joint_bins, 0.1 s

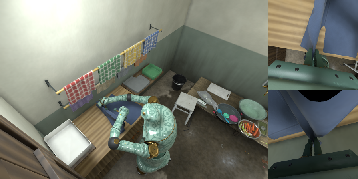R joints 77 24 -48 80 63 -121 107, 708 -260 901, 51 -34 -79, 57 82 2, 8. L joints 129 10 -92 111 132 -94 94, 407 -42 996, 15 -12 -98, -57 -82 1, 9. Torso joints 214. Base. Camera 237 626 2275, 6 -64 -76, -99 -14 4

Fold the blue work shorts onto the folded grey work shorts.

128 127 128 127 128 128 128 15 128 129 128 128 128 128 128 12 128 118 114 129
